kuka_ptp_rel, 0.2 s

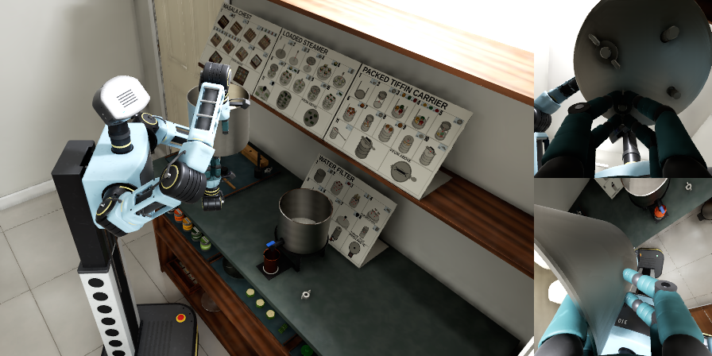R joints 129 19 -72 77 -50 107 -13, 365 -8 610, 0 30 -95, 0 -95 -30, 0, tips 18 -7 129, 19 7 131, -19 8 131, -19 -5 130. L joints 57 28 -96 111 55 100 166, 327 49 478, 0 1 100, -30 95 -1, 0, tips 18 7 131, 19 -7 131, -19 -8 130, -19 7 130. Torso joints 813. Base. Camera 398 -1142 1317, 9 78 -62, 100 -7 5

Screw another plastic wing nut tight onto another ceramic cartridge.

L: PTP_REL {A1 -2.88, A2 0.09, A3 2.56, A4 -0.50, A5 -1.90, A6 -1.32, A7 -13.47}
